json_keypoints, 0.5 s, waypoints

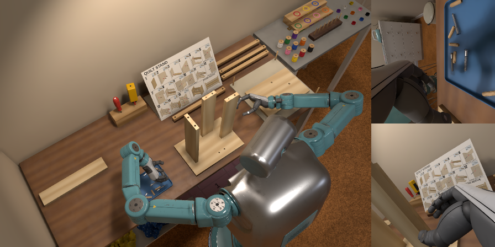R 438 -192 1008, 1 96 -27, 100 0 1, 38, tips 15 20 124, 21 73 125, 4 73 126. L 427 274 907, -1 -70 -72, 94 -26 24, 40, tips 15 -9 124, 16 -84 125, 6 -44 74. Base. Camera -157 521 2397, 43 -28 -86, -57 -82 -2
{"right": {"points": [437.2, -307.2, 1039.7, 408.7, -191.5, 1007.5, 466.9, -191.6, 1008.3], "thumb": [15.4, 19.9, 124.0], "index": [21.2, 73.4, 125.2], "middle": [4.0, 72.9, 125.7]}, "left": {"points": [428.2, 357.1, 992.7, 455.2, 265.9, 913.6, 398.8, 281.4, 899.4], "thumb": [15.5, -8.7, 124.4], "index": [15.5, -84.0, 125.3], "middle": [6.3, -43.9, 73.5]}, "base": [0.0, 0.0, 0.000]}

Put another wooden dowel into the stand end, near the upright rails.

{"right": {"points": [437.2, -307.2, 1039.8, 408.8, -191.5, 1007.5, 466.8, -191.6, 1008.3], "thumb": [14.7, 20.4, 124.0], "index": [21.2, 73.2, 125.2], "middle": [4.1, 72.0, 125.6]}, "left": {"points": [406.5, 381.1, 997.5, 448.9, 329.8, 891.9, 389.9, 361.3, 875.3], "thumb": [15.5, -2.9, 124.3], "index": [15.4, -90.0, 125.2], "middle": [6.5, -43.9, 74.1]}}
